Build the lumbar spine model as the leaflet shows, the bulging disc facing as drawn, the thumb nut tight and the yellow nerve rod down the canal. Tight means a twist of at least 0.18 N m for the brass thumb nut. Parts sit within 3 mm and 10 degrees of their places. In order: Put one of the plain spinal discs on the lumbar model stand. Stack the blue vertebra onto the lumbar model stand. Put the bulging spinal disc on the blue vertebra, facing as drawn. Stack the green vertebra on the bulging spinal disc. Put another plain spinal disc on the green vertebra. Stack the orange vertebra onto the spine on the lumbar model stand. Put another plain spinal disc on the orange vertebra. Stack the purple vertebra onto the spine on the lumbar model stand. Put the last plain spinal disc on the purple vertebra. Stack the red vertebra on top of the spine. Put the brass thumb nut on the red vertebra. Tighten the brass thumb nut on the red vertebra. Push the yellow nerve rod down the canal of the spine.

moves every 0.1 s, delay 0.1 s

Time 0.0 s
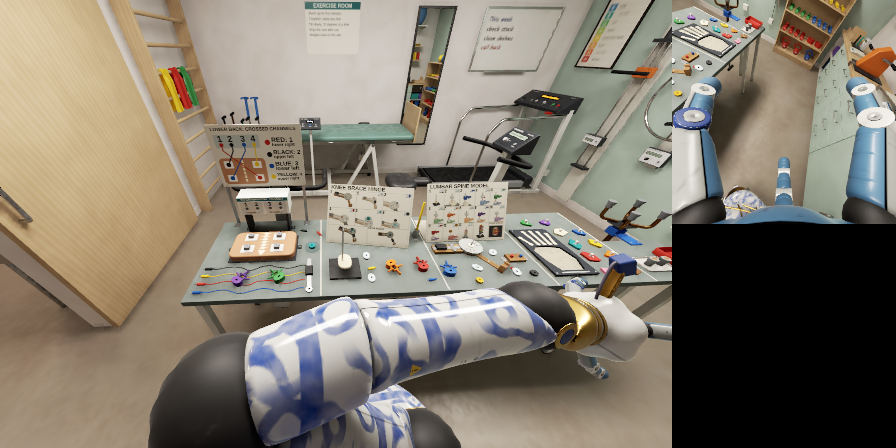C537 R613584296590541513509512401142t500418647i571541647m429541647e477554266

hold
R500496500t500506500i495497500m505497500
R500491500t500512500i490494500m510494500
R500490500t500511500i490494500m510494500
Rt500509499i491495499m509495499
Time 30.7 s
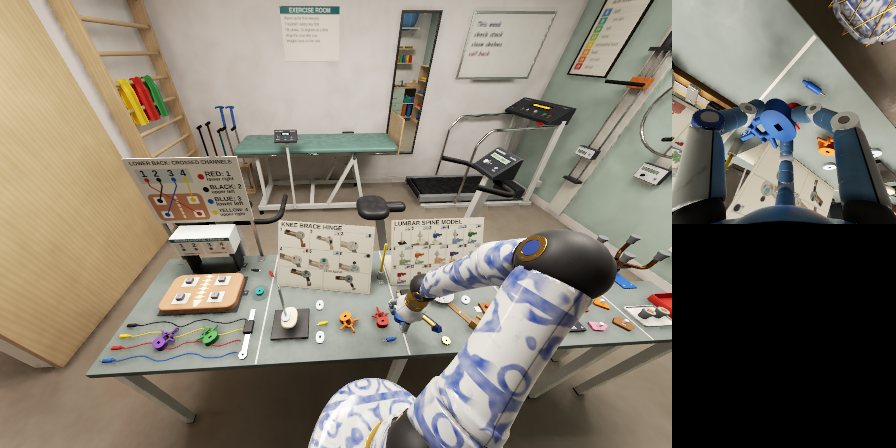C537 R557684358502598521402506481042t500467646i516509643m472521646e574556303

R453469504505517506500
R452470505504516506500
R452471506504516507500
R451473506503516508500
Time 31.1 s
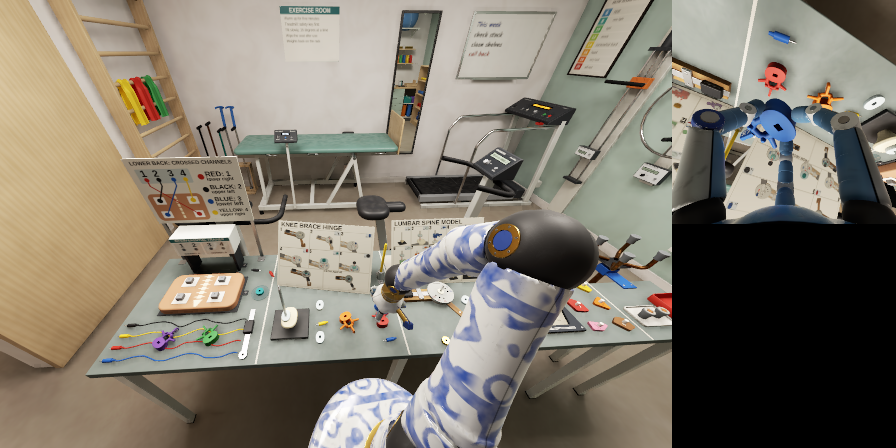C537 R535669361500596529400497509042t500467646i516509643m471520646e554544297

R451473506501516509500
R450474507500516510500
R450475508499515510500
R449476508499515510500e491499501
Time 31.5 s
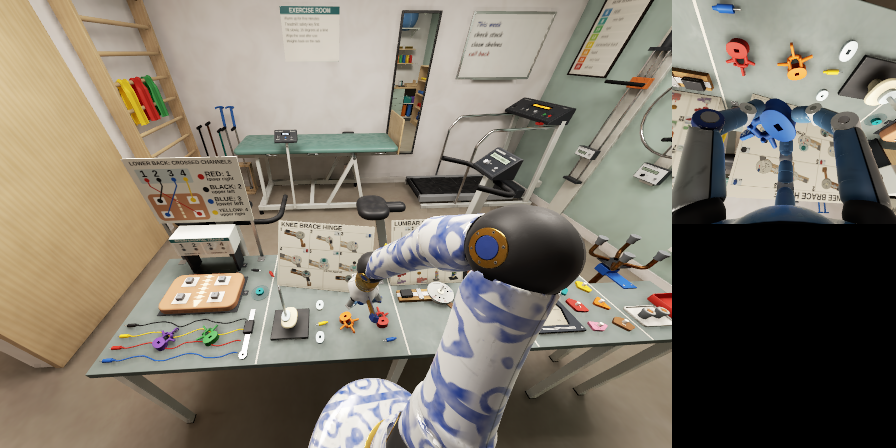C537 R516659363495595531405486529042t500467646i516509643m471520646e547541294

R449476508499515510500
R448476508497516509500
R447477508495516507500
R446479508493516503500
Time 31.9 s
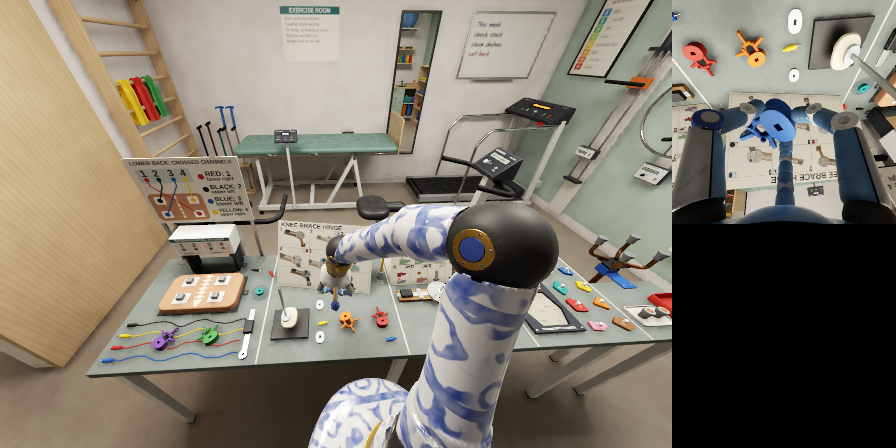C537 R491648367491595529419476553042t500467646i516509643m471520646e540541298

R445481508492516500500
R444483509491517497500
R444484509490517494500
R447486509490516492500
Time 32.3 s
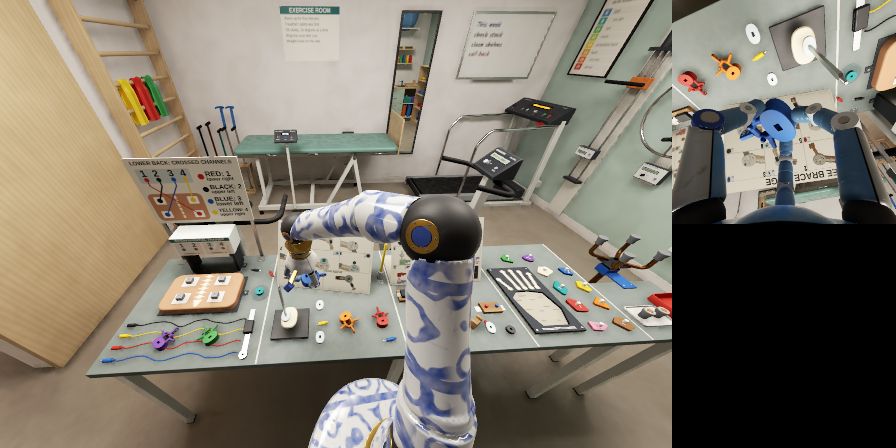C537 R469641370501599517434488574042t500467646i516509643m471520646e527548312

R450488508490515491500
R460491506493512493500
R472493504495509494500m508486496e468526517
R486496502498505497500
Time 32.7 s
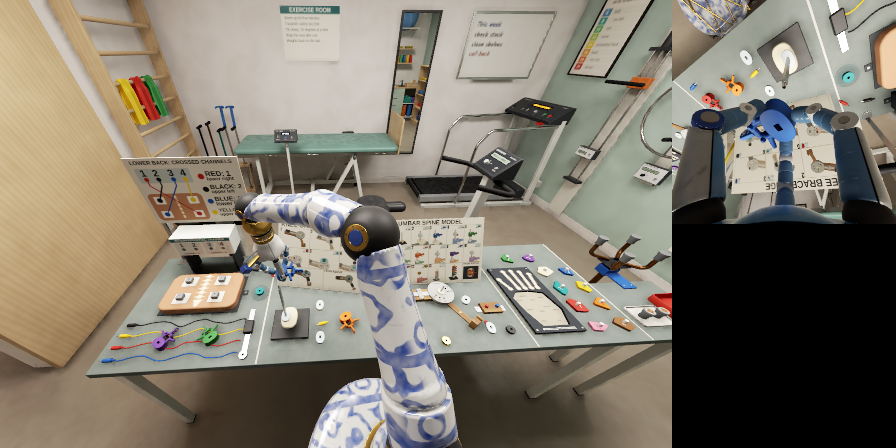C537 R453637371512599504447503585042t500467646i516509643m471520646e513559321

hold
hold
hold
R501507493499499501500
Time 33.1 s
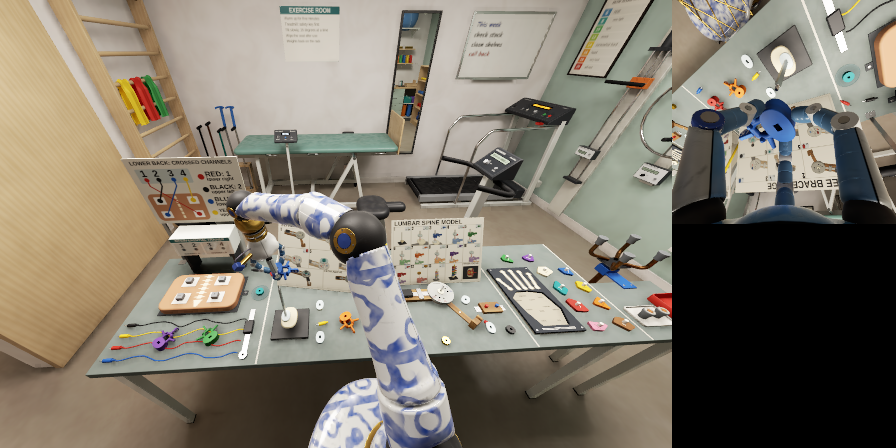C537 R451637372514599503449505586042t500467646i516509643m470520646e508563324

R502514486498498501500
R502514486498498501500
R501511490
R500508495
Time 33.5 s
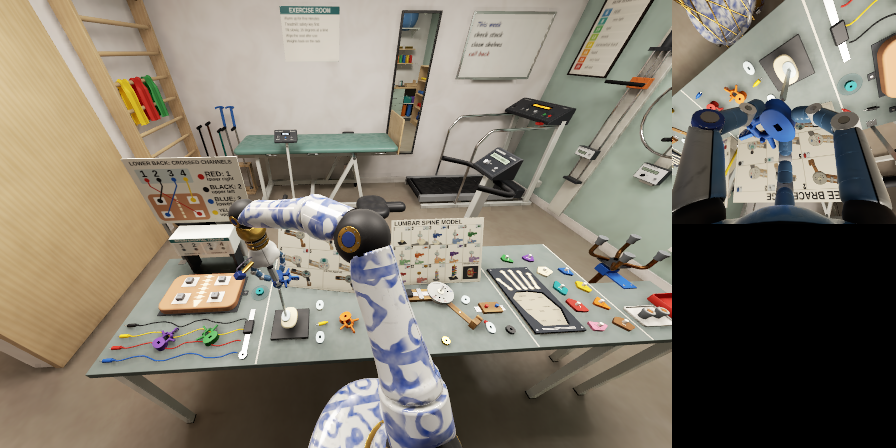C537 R451642367513599501447506585042t500467646i516509643m470520646e510561323

R501507498
R500506500
R500506501
R500505500
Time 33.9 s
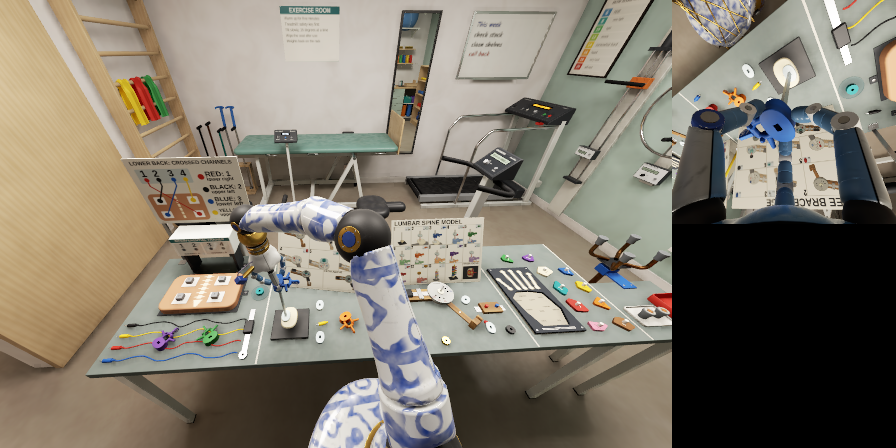C537 R451645367513599501447506585042t500467646i516509643m470520646e510562324

R501505500
hold
R500501500
hold
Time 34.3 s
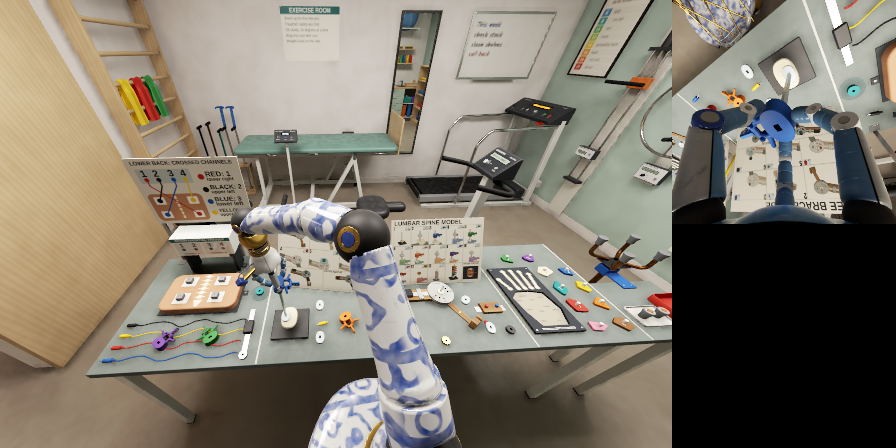C537 R451647367513599501447506585042t500467646i516509643m470520646e510562324

hold
R500504500t500509498i501501501m508487497
R500509500t500508498i502501501m507488497
R500511500i503502501m506489497
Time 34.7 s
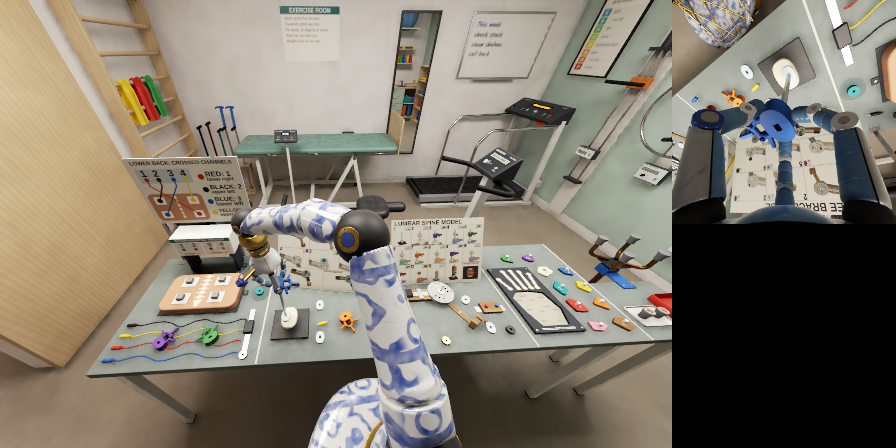C537 R451648367513599501447506585043t500467647i516509643m470519646e510562324

R501511500t500507498i503502501m506490498
R501513499m505491498
R500516499i502501501
R500517500500500498500t500506499i502501501
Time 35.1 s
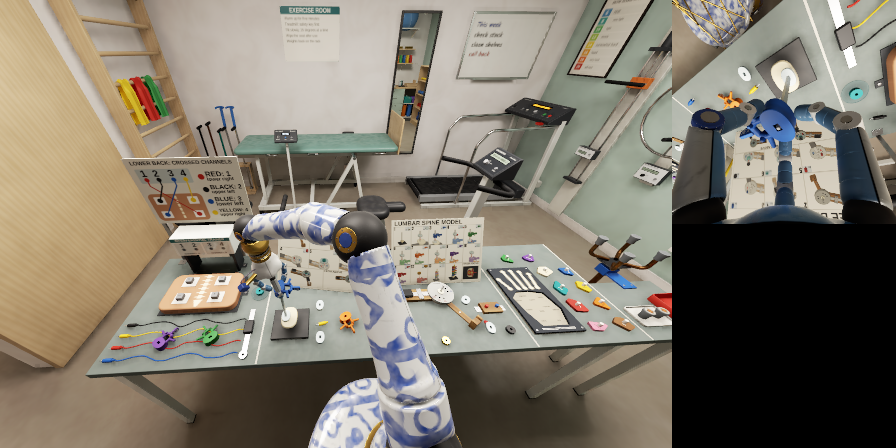C537 R451654366513599501447506585045t500467647i519511644m470520647e509565326

R500516500500500495500
R499516500500500491500m504491498
R498517500500500489500m505494499
R498518500501500488500m506496499
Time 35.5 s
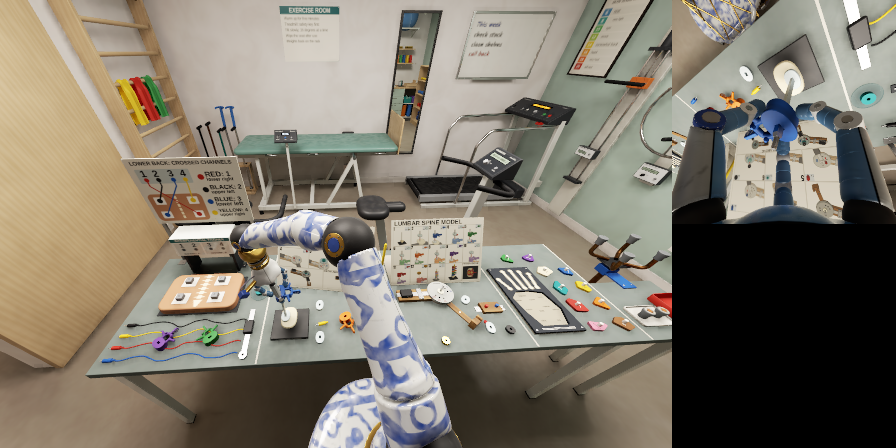C537 R451660367522598500448511585045t500468647i520512645m469516646e504568327

R498519500501500489500m506497499
R498521500501499491500e481523505
R498525500501499493500
R498530500
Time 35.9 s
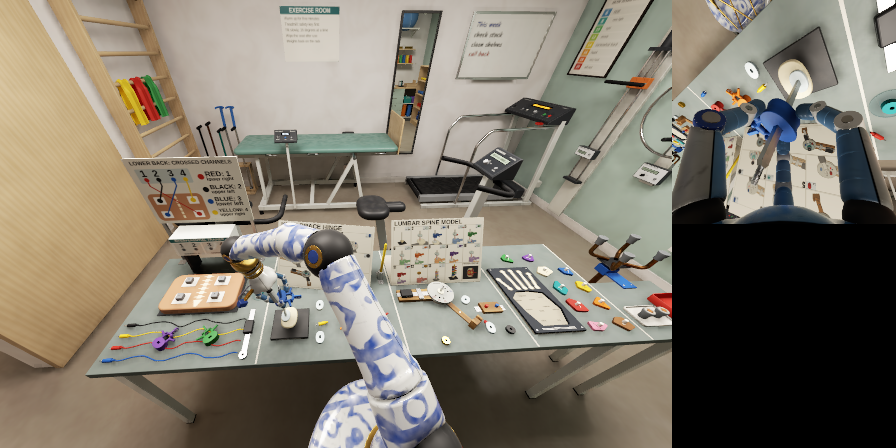C537 R451670367537593501450519585045t500467647i521512645m470516647e494579330

R498534500500500499500
R499535500m507498498
R499533500
R499526500
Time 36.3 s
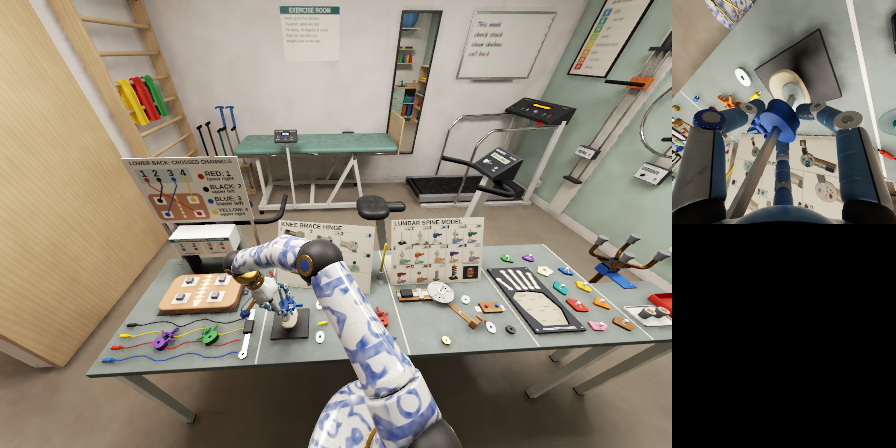C537 R451684367539592501451520585045t500467647i521512645m469516647e490587332

R499518500
R499512500
R499509500m508499498
R499505500
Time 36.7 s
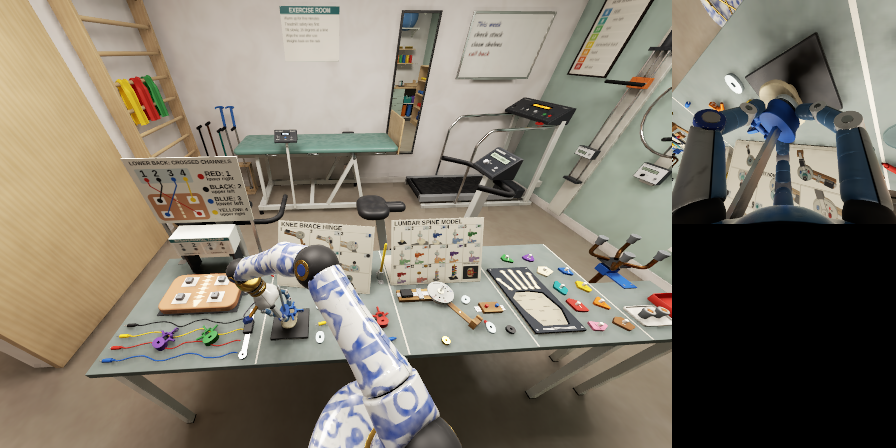C537 R451689366539592501451520585045t500467647i521512645m469516647e489590332

hold
Rm509500498
hold
Rt500504499m507500499
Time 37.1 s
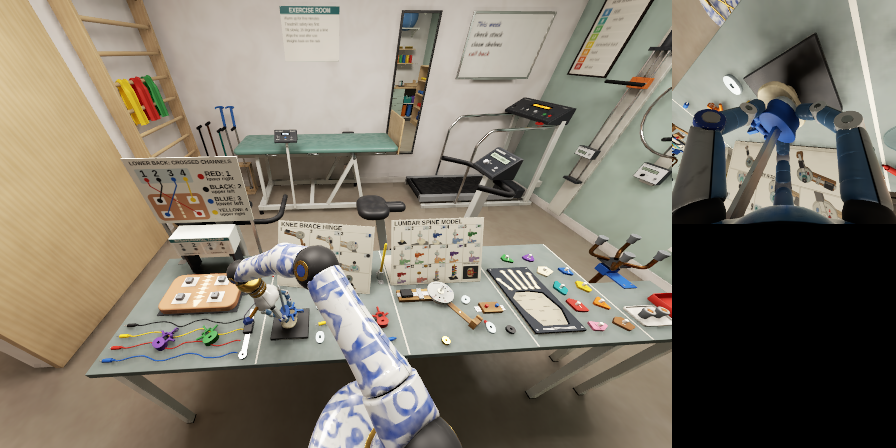C537 R451690366539592502451520585045t500467647i521512645m469517647e489591332

Rt500501500m502500500
Rt500499500m499500500
Rt500499500i501501500m499500500
Rt500498500i502501500m499501500
Rt500498500i503502500m498501500
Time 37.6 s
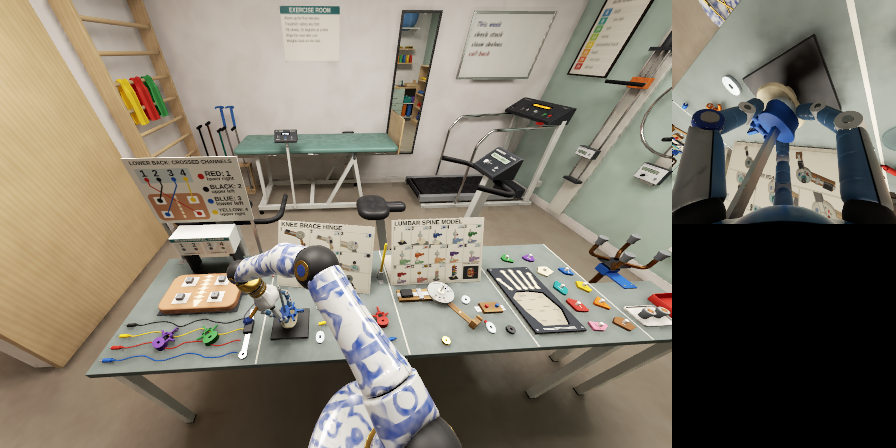C537 R451690366539592502450519585049t500465647i521513645m467517647e489591332

Rt500495500i507504501m496503500
Rt500492499i514508501m493505499
Rm495504499
Ri509505501m499502500
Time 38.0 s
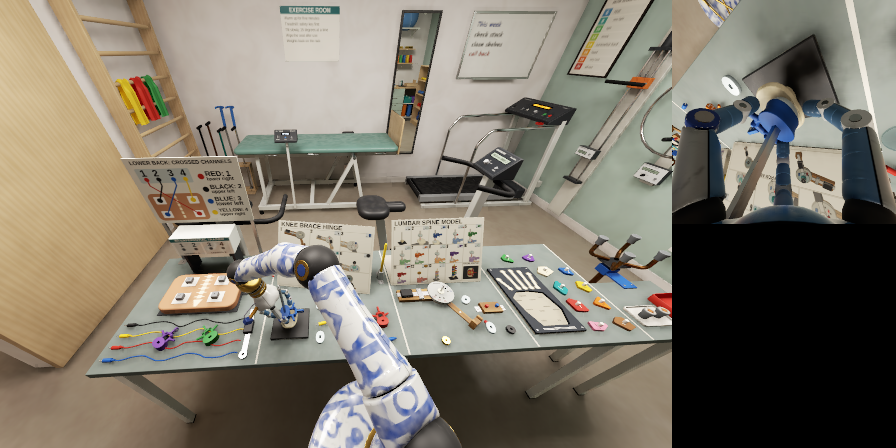C537 R451690366538592502450519585067t500458647i533519646m461521646e489590332

Rt500499500
Rm502500500
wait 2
R496489500i501500500
R490477500
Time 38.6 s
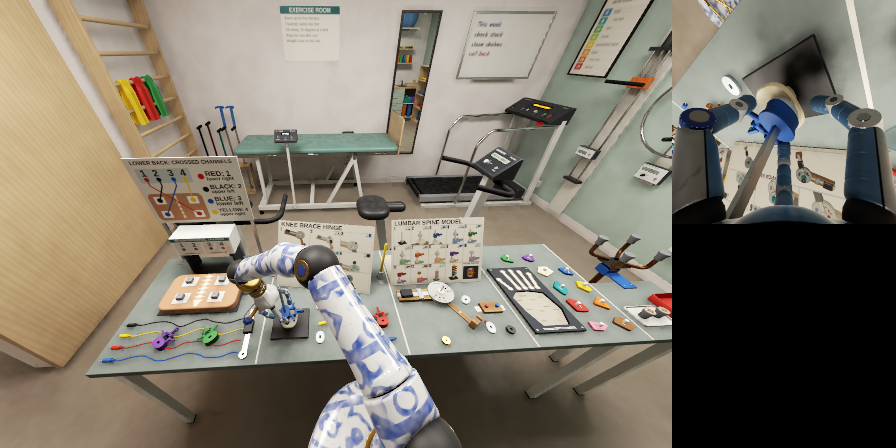C537 R451690366539592502450519585070t500456647i537521647m462522646e489590332

R480469499
R472467497501500502500t500503500i498499500m502499500
R476465493502499507500t500505500i496498500m504498500e504481493
R486464488504497513500t500505500i496498500
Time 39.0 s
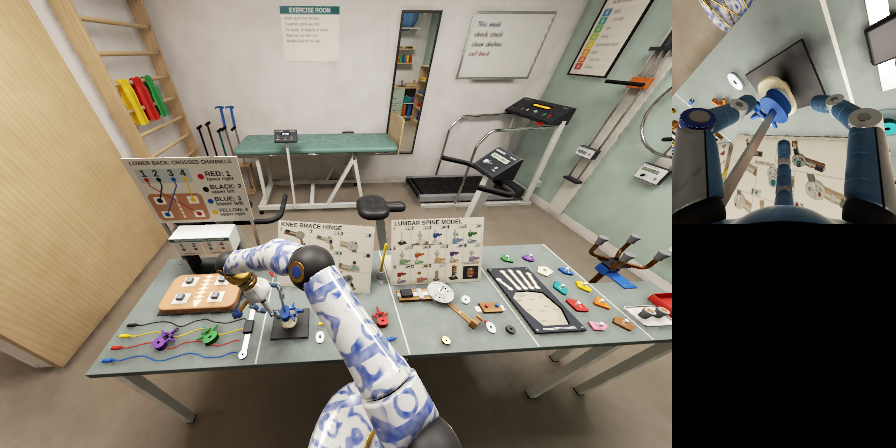C537 R442677366536593502450517585068t500458647i536521647m463521646e487585328

R496467486505497516500t500505500i496498500m504497500
R500471485505497517500t500505500i496498500m504497500
R501473485504497517500t500505500i496498500m504497500
R503473485504496517500t500505500i496498500m504498500
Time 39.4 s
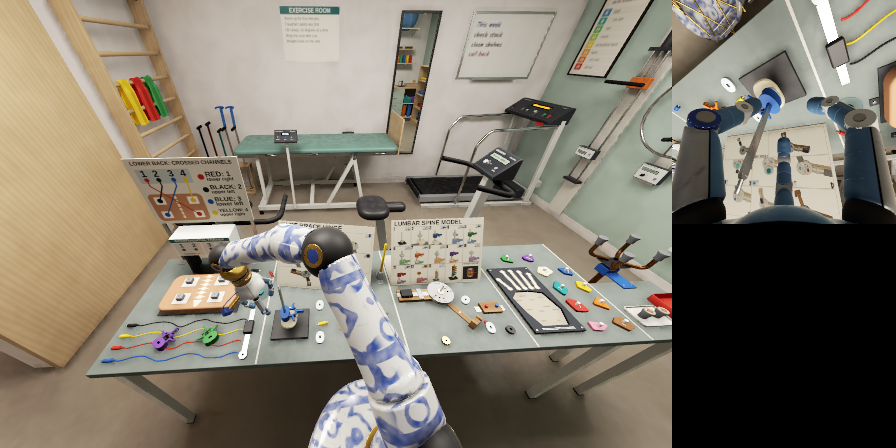C537 R439664360514598511444498583057t500465647i532518647m468518647e501567324

R506473485505496516500t500505500i496497500m504498500
R510473485505496516500t500505500i496497500m504498500
R520474485506496516500t500505500i496497500m504498500
R532477486506495514500t500505500i496498500m504498500
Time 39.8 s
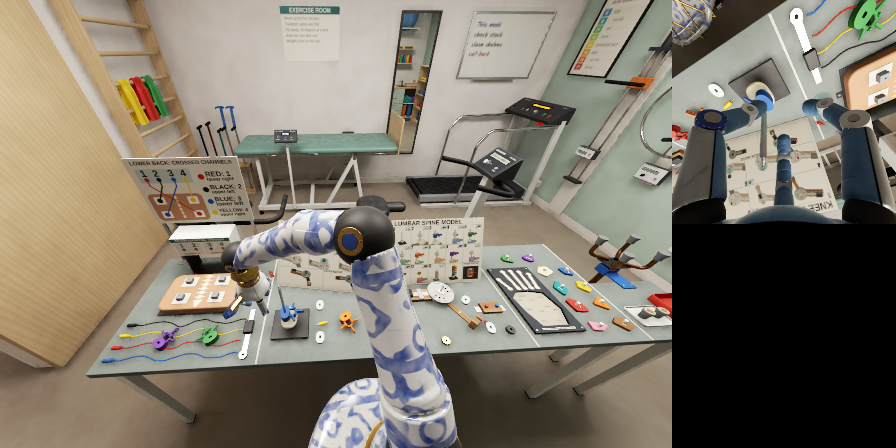C537 R441653355489598519442478578045t500471647i527515647m473516646e516551313

R546486489504495508500t500505500i496498500m504498500e542473465
R555495494502495501500t500505500i496498500m504498500e536481470
R560503498501496496500t500505500i496498500m504498500e529487473
R562506499501496494500t500505500i496498500m504498500e524490475
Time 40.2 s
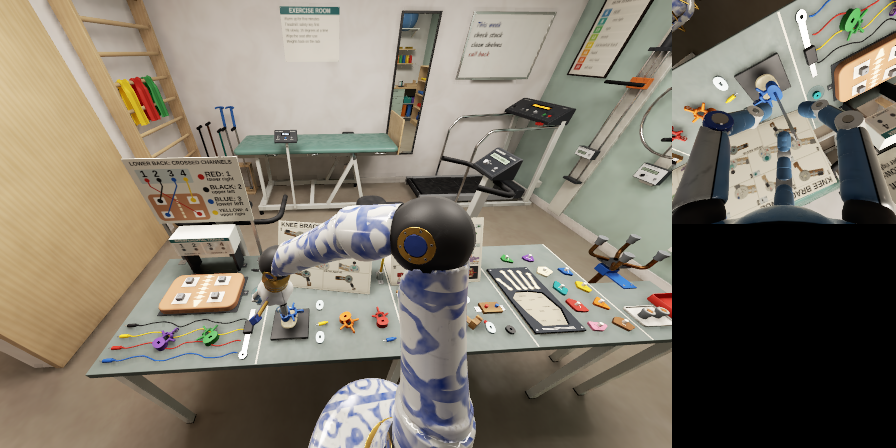C537 R460648351479595525439468572034t500477647i522513647m477513646e531541298

R562506500500497493500t500505500i496498500m504497500
R562506501500497493500t500505500i496498500m504497500
R562507500500496492500t500505500i496497500m504497500
R561506500500496492500t500505500i496497500m504498500
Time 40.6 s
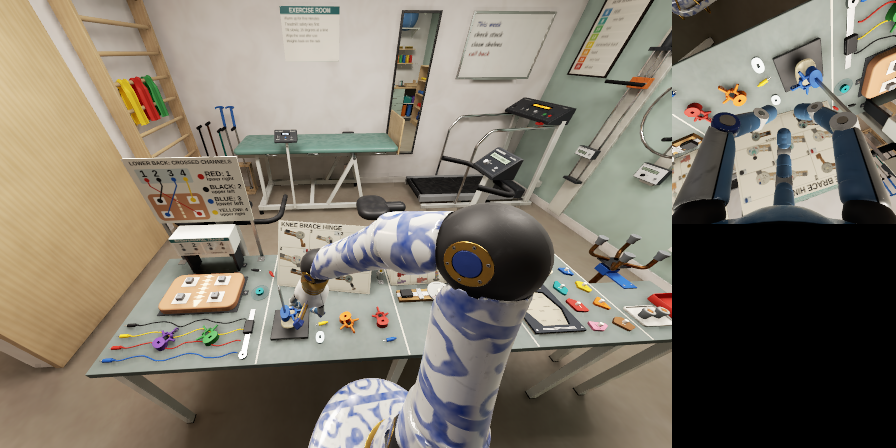C537 R486650350485596525433472569023t500484647i518510647m482510647e538537288

R562506500500497493500t500505500i496497500m504498500e510496481
R562506499500497493500t500505500i495498500m504498500e511497484
R562505499500497493500t500505500i495498500m504498500e511498486
R561505499500496493500t500505500i495498500m504497500e511500489
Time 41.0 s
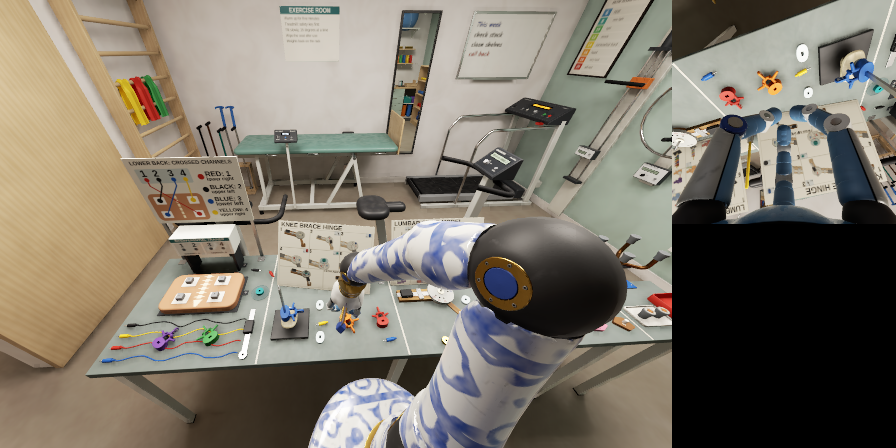C537 R511653350493597525427478565011t500490647i513507647m486508647e543536281

R560505500500496493500t500505500i495497500m504497500
R560505500499496493500t500504500i495497500m505497500
R560505500500497493500i495497500m505498500
R561505500500497493500i495497499m505497499
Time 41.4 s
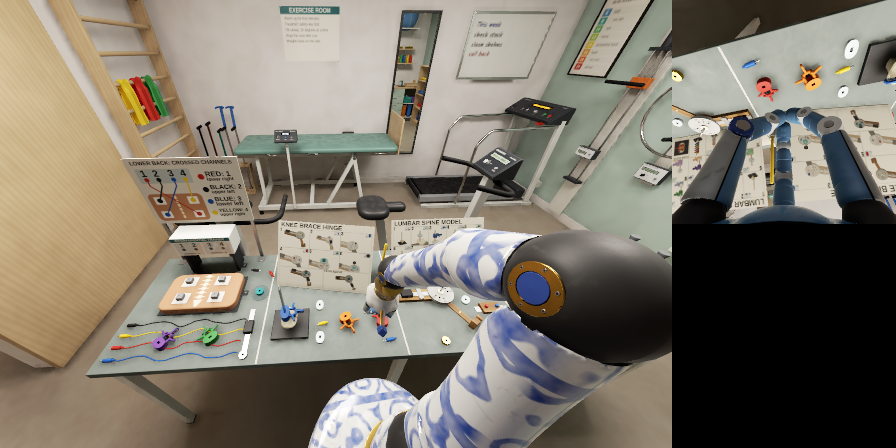C537 R537656349500597524422485561002t500494647i508505648m491505647e550537278

R561506501500497493500i497498498m502499499
R560509503499496494500t500506497i493496496m506497497
R559512505498496495500e539515505
R559515507497496496500e544520507
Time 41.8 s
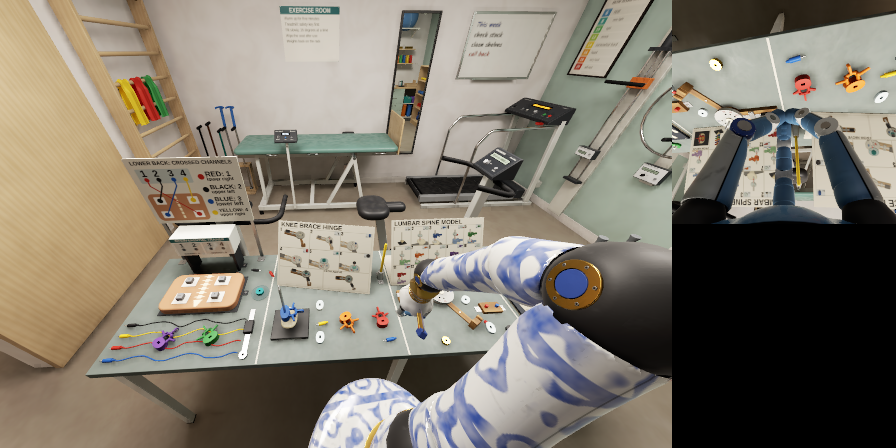C537 R562660349506597523418491556000t500495647i507505648m492505647e563541278

R559519509496496498500e546525509
R557522511496496499500e546529510
R557524512496496499500
R558524511495496499500t500504498i495496497m505497497
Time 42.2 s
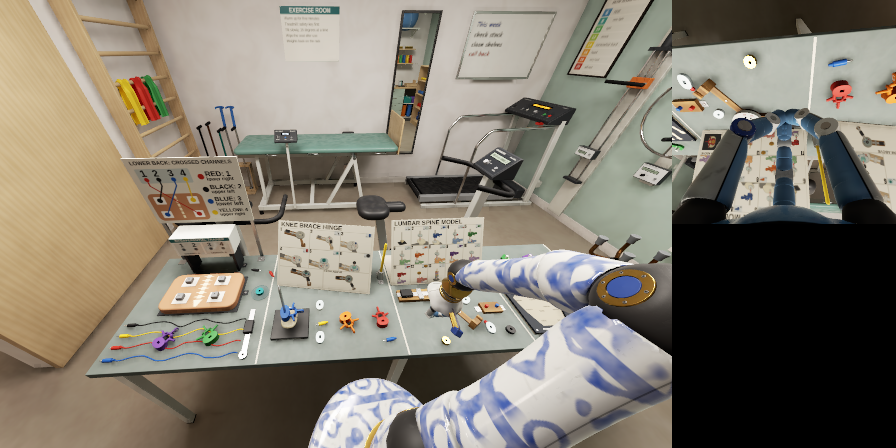C537 R586668352505598518414495551000t500495647i507505647m492505647e583553281

R558525511495496500500
R558525512496496500500
R558526512496496500500
R558526511495496500500
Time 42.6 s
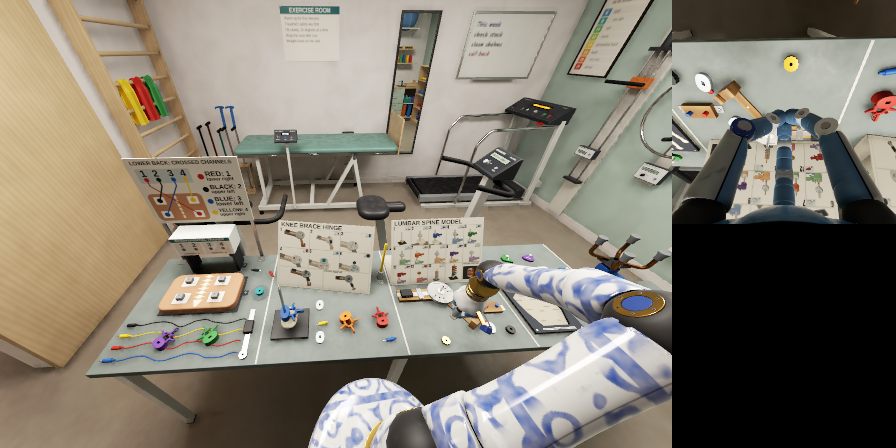C537 R610678356503599512411497546000t500495647i507505648m493505647e598569285

R558526511495495500500e525547514
R558526511496495499500i495497496e521548516
R557526511496496499500t500503497e516550520
R554525511495496500500i495497497
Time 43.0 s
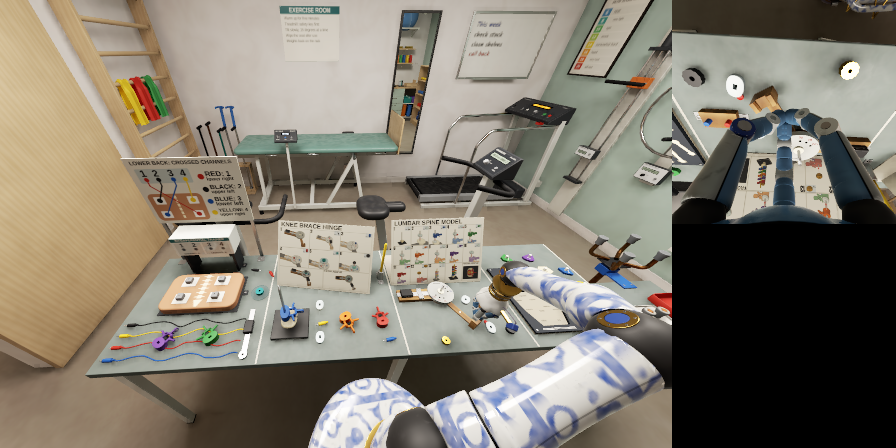C537 R633689360500600505408498540000t500495647i507505647m493505647e607590291

R543521509496497500500m504498497
R531516506497498499500
R517509502
Rm504498498
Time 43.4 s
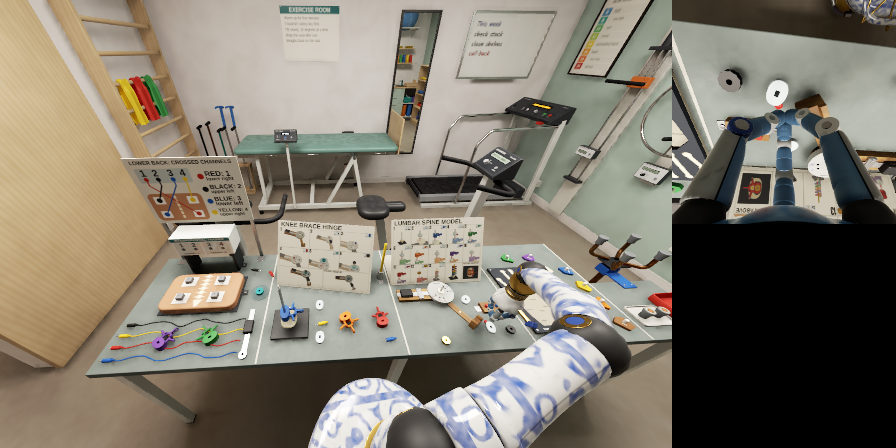C537 R648695362498600501407498537000t500494646i507505647m493505646e608602298

hold
hold
R500509499
R501517498
